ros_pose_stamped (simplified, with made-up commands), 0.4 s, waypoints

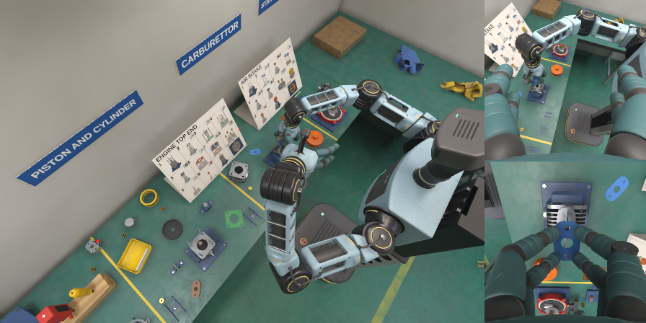R 516 4 188, 0 0 -100, 100 1 0, 14, tips 19 -13 131, 19 17 131, -19 16 131, -19 -14 131. L 375 201 567, 10 -86 -50, -97 -19 13, 112, tips 19 66 131, 19 -66 131, -19 -66 131, -19 66 131. Base. Camera 301 575 1144, 28 -34 -90, -77 -64 0
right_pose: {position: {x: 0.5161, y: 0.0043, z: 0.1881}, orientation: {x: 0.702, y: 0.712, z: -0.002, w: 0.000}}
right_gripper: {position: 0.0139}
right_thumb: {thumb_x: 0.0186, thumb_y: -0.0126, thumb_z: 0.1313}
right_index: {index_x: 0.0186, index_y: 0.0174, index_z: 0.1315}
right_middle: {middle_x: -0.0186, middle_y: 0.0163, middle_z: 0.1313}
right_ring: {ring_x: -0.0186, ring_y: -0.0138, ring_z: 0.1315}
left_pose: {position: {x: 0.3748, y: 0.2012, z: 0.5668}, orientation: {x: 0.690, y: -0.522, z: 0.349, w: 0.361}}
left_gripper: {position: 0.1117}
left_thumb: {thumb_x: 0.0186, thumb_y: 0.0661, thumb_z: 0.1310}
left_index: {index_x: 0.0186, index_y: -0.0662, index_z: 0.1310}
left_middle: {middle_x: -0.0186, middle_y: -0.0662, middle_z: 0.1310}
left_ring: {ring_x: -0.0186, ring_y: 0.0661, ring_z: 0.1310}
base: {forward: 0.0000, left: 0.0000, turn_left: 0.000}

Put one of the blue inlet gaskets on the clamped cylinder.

right_pose: {position: {x: 0.5164, y: 0.0033, z: 0.1783}, orientation: {x: 0.702, y: 0.712, z: -0.002, w: 0.000}}
right_gripper: {position: 0.0000}
right_thumb: {thumb_x: 0.0186, thumb_y: -0.0075, thumb_z: 0.1296}
right_index: {index_x: 0.0186, index_y: 0.0097, index_z: 0.1289}
right_middle: {middle_x: -0.0186, middle_y: 0.0082, middle_z: 0.1285}
right_ring: {ring_x: -0.0186, ring_y: -0.0063, ring_z: 0.1287}
left_pose: {position: {x: 0.3748, y: 0.2012, z: 0.5668}, orientation: {x: 0.690, y: -0.522, z: 0.348, w: 0.361}}
base: {forward: -0.0001, left: -0.0001, turn_left: 0.000}
